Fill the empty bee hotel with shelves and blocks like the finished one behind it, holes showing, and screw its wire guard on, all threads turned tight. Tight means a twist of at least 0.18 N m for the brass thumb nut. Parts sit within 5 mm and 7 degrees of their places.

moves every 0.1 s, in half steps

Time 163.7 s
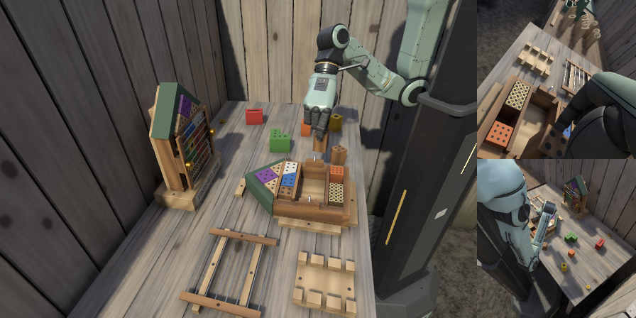C537 R552612423500600501455501411019t520530648i520581650m508554575r487552567e631602467

R541526405496474499500
R534534421497478500500
R522538444497486500500
R513536470497492500500
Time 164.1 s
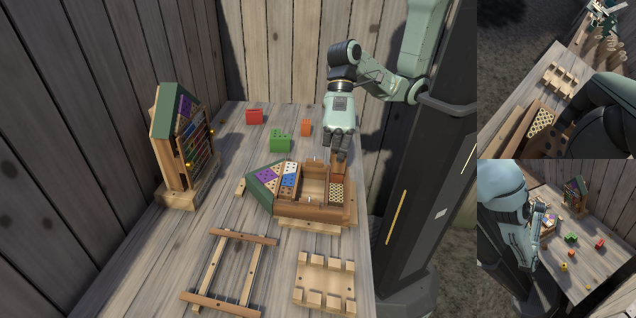C537 R560618406500600501470501405019t520530648i520581650m508554575r487552567e632602468

R506524489
hold
R498502499498500499500
hold
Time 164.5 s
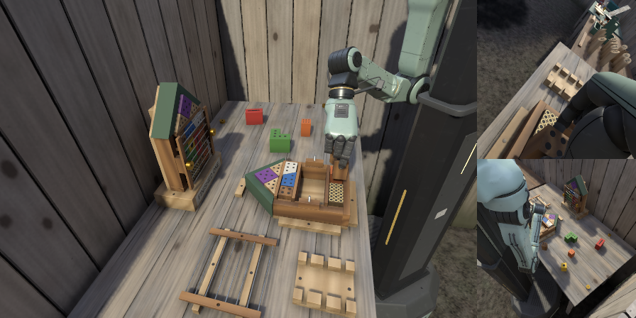C537 R560621405500600500472500404019t520530648i520581650m508554575r487552567e633602469

hold
R497500498
R495502496
R495504496500502500500
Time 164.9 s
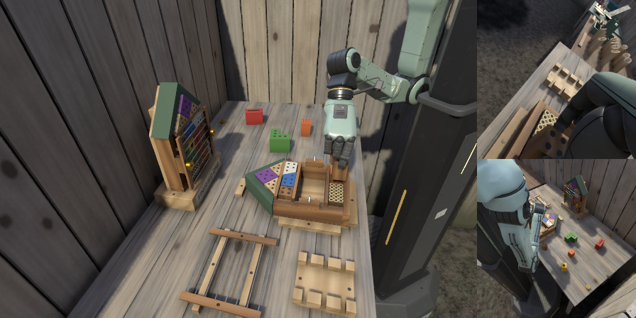C537 R560622404500600500472500404019t520530648i520581650m508554575r487552567e633602469

R497504498
R498504499
R500504500
R502506501
